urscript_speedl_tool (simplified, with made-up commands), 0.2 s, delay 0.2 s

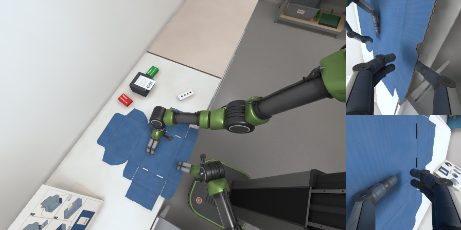R -144 872 194, -32 64 -70, -26 -77 -59, 25, tips 0 -21 145, 12 21 147, -12 21 147. L 14 863 101, -70 67 23, 64 74 -22, 35, tips 0 29 146, 12 -23 147, -12 -23 147. Base. Camera 903, -4 91 42, 100 4 0

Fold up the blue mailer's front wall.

right: speedl(in_tool([0.000, 0.000, 0.000, 0.00, 0.00, 0.00]), a=5)
right: rq_move(135)
right: set_thumb([0.000, 0.000, 0.000])
right: set_index([0.000, 0.000, 0.000])
right: set_middle([0.000, 0.000, 0.000])
left: speedl(in_tool([-0.013, -0.103, 0.046, 0.12, -0.24, -0.30]), a=5)
left: rq_move(214)
left: set_thumb([0.000, -0.009, 0.000])
left: set_index([0.000, 0.000, 0.000])
left: set_middle([0.000, 0.000, 0.000])
set_base([0.000, 0.000, 0.00])
